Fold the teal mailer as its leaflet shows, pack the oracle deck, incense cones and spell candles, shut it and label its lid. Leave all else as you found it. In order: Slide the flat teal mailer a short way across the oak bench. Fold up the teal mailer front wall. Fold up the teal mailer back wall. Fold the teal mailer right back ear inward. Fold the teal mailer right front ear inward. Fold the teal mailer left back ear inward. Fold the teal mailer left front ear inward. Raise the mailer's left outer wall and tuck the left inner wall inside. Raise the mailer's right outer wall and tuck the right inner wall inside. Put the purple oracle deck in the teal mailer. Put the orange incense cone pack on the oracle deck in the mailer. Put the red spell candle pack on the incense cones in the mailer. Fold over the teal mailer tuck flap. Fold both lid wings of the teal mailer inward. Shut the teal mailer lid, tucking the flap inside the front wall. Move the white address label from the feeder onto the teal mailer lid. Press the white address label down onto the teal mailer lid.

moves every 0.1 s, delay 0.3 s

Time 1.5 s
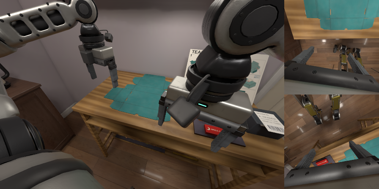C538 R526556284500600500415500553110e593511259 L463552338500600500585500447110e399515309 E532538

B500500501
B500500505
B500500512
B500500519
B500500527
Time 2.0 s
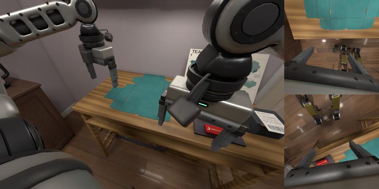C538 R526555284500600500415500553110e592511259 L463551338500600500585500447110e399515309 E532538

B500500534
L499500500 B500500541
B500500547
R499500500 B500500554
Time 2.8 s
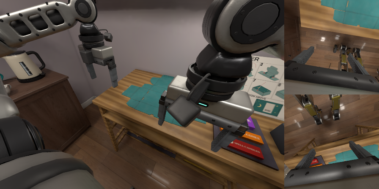C538 R525555284500600500415500553110e592511259 L463551338500600500585500447110e399516309 E532538

B500500576
B500500579
B500500582
B500500583
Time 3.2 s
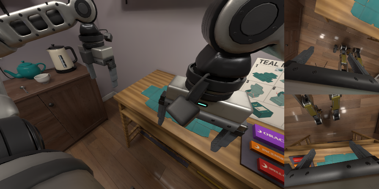C538 R525555284500600500415500553110e592511259 L462552337500600500585500447110e399516309 E532538

B500500583
B500500583
B500500583
B500500582
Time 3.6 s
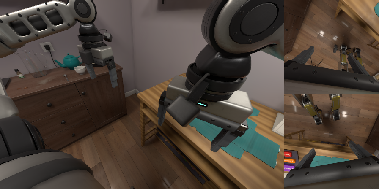C538 R525555284500600500415500553110e592511259 L462552337500600500585500447110e399516309 E532538

B500500580
B500500578
B500500574
B500500570
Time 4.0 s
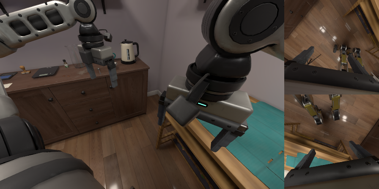C538 R525555284500600500415500553110e592511259 L462551337500600500585500447110e399516309 E532538

B500500566
B500500561
B500500555
L501500500 B500500549
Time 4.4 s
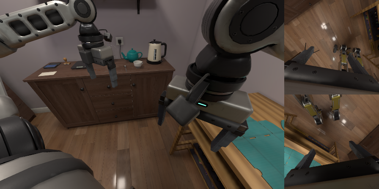C538 R525555284500600500415500553110e592511259 L462551337500600500585500447110e399516309 E532538

B500500543
B500500536
B500500529
B500500522
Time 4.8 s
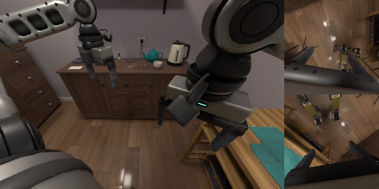C538 R525555284500600500415500553110e592511259 L463551337500600500585500447110e399516309 E532538

L501500501 B500500514
R501500500 B500500507
L501500500 B506500502
B519500500
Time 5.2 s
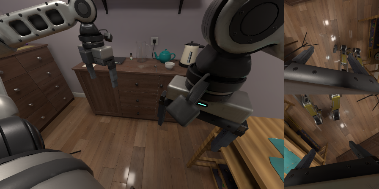C538 R525555284500600500415500553110e592511259 L463552337500600500585500447110e399516309 E532538

B535500499
B547500500
B552500500
B549500500
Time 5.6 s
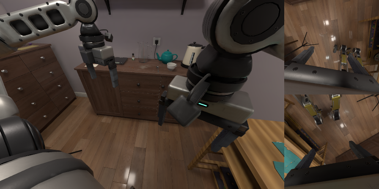C538 R526555284500600500415500553110e593511260 L463551338500600500585500447110e400516310 E532538

B540500500
B525500500
B509500499
B500500494
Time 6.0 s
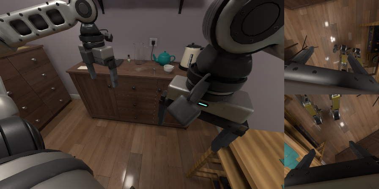C538 R526555284500600500415500553110e592511259 L463552338500600500585500447110e399515309 E532538

B499500487
B501500478
B503500469
L501500500 B504500460
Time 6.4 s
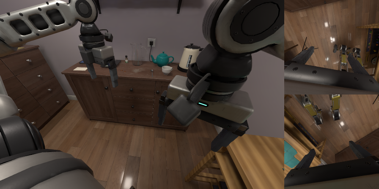C538 R526555284500600500415500553110e593511259 L463551338500600500585500447110e400515309 E532538

B504500453
R501500500 B505500446
B505500440
B505499434
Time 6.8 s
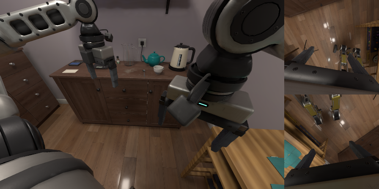C538 R526555284500600500415500553110e593511259 L463552338500600500585500447110e400515309 E532538

L501500500 B506499429
B506500425
B506500422
B507500420
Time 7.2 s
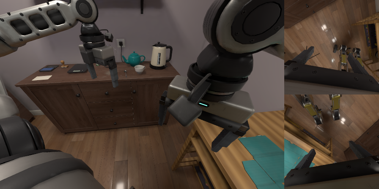C538 R526555284500600500415500553110e593511259 L463552338500600500585500447110e400515309 E532538

B507499418
B507499418
B506499419
B506500420
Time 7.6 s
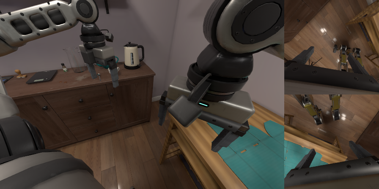C538 R526555284500600500415500553110e593511259 L463552338500600500585500447110e400515309 E532538

B506500422
B506500426
B506499430
B505499435
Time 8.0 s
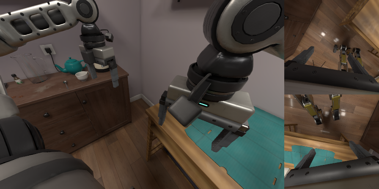C538 R526555284500600500415500553110e593511259 L463552338500600500585500447110e400515309 E532538

B505500441
B504500448
L499500500 B504500455
B503500462
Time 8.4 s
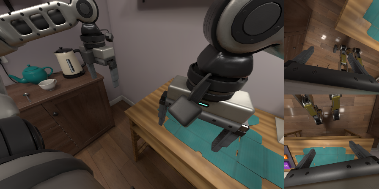C538 R526555284500600500415500553110e593511259 L463552338500600500585500447110e400515309 E532538

B502500470
L499500500 B502500479
B501500488
L499500500
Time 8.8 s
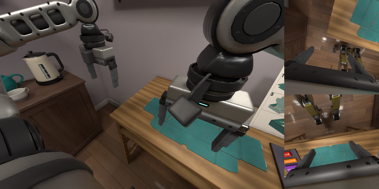C538 R526555284500600500415500553110e593511259 L463551338500600500585500447110e399515309 E532538

R499500500
hold
hold
hold
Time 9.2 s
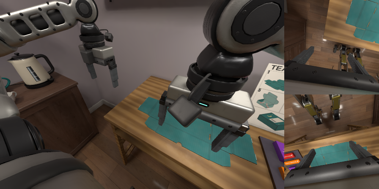C538 R526555284500600500415500553110e593511259 L463552338500600500585500447110e399515309 E532538

hold
E496500
E478501
E447503
E413506
E386508
